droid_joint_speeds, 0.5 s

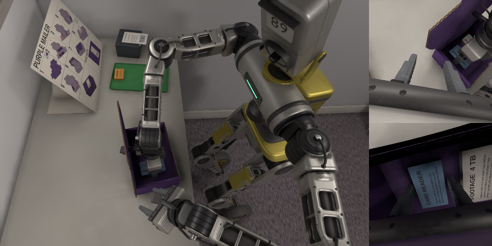R joints 90 2 -108 77 94 -73 75, 439 48 18, -1 0 -100, 0 -100 0, 63. L joints 88 74 -93 116 96 -40 -11, 475 206 153, 47 -56 -69, -77 -64 0, 52. Torso joints 366. Base. Camera 495 419 892, -21 -50 -84, -96 27 8

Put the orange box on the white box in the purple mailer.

[0.12, 0.04, 0.06, 0.07, 0.09, -0.08, 0.00, 0.43, -0.02, 0.00, -0.01, 0.00, -0.01, 0.02, 0.00, 0.53, 0.008, 0.000, 0.000, 0.000]
